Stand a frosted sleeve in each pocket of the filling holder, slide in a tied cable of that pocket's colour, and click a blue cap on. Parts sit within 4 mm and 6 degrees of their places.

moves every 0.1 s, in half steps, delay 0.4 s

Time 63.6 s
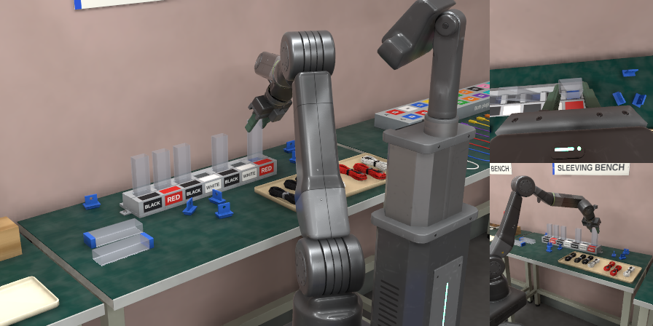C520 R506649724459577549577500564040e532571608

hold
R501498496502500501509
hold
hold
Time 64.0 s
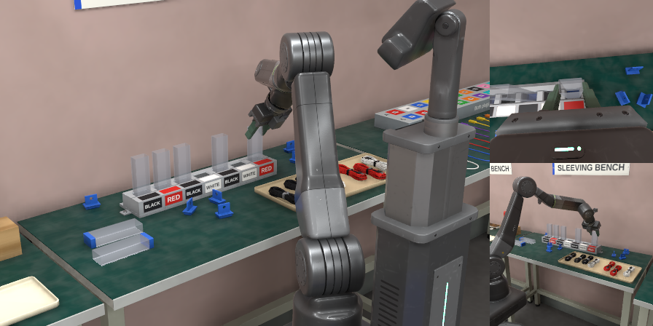C520 R505652724459577549577500564040e531571609

hold
hold
hold
hold
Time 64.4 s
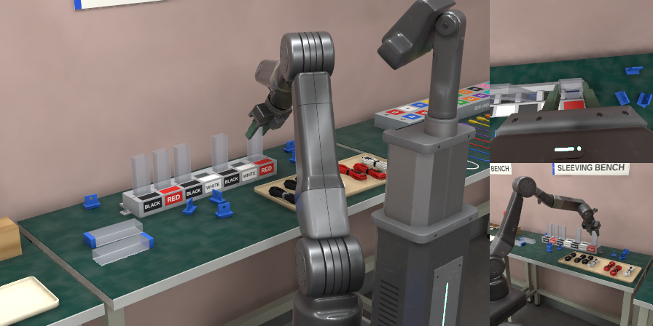C520 R506652724458576550577500564049e532571608

hold
hold
hold
hold
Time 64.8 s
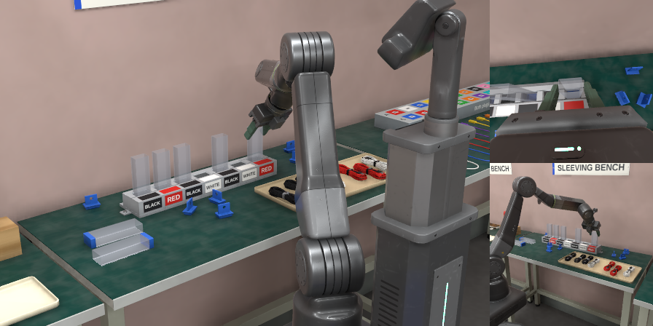C520 R506652724458576550577500564049e532571608

R508478490
R511460479500500500506
R506454462
R492466449500496500500
R467482428498490499500
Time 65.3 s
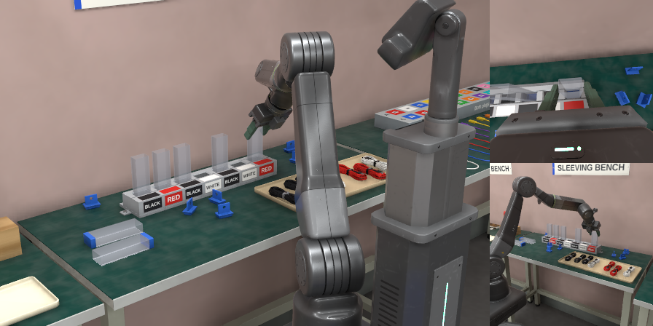C520 R506652724458576550577500564049e532571607

R444498409494486498500
R428510394489480494500
R422516387487474489500
R421520385486466480500
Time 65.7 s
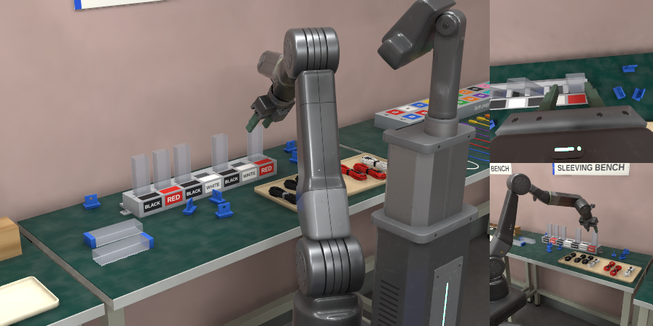C520 R506644715457576549575500566055e533566597

R423522385484462473500
R424524386482458471500
R427522385485456470500
R426522387488456466500
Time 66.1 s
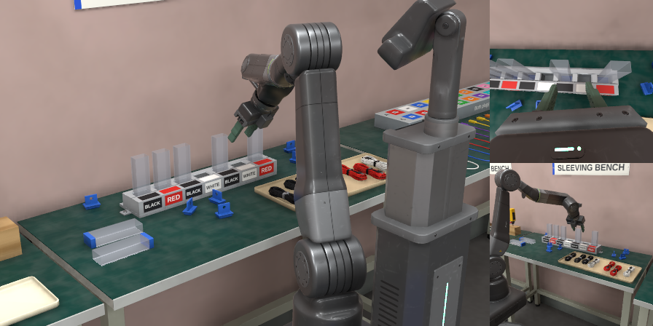C520 R491647693456582536564501577055e531563585

R426522387489456465500
R428522389489454463500
R429522392491454463500
R430522394496454463500
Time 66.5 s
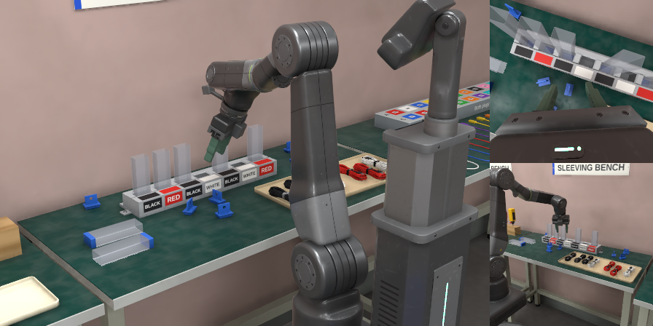C520 R475652668468594514537499593055e526562580

R430520394498454461500
R430520396503454461500
R431520397505454461500
R431520399509456461500
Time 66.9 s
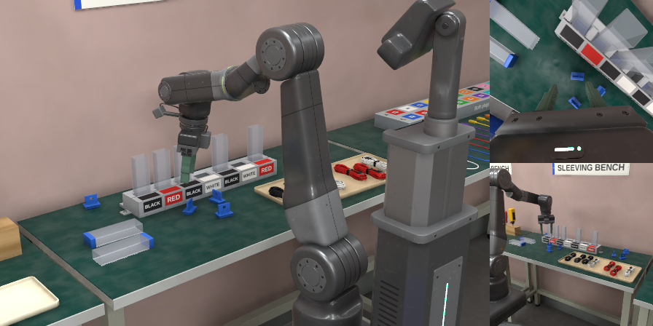C520 R459657644493600502504499600055e517563577

R429520402513458462500
R431520405516462465500
R434518408517466468500
R440516421515472475500
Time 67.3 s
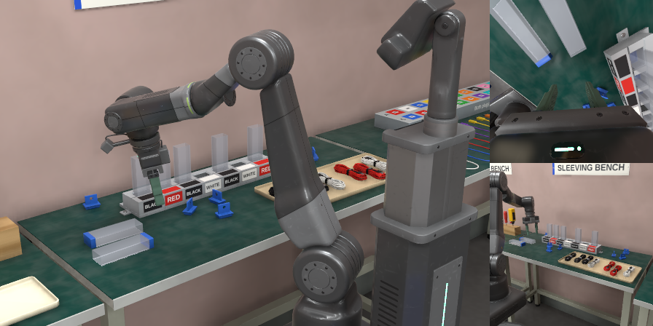C520 R444661622522597507469500595055e501567572

R452516437512478483500
R468516458508486490500
R482516473504492495500
R493508489501496498500
